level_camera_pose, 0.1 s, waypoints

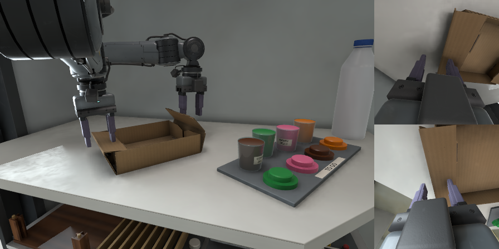R -243 192 569, 1 100 1, 85 -2 52, 53. L 9 162 741, -4 100 -2, -85 -5 -52, 53. Base. Camera 265, -1 27 96, 100 3 0
R439548392501600501585498552053 L502540435496600498415495448053 B500500500

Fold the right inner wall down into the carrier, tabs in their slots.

R439550391500600500585500553053 L499542433490599494415488448053
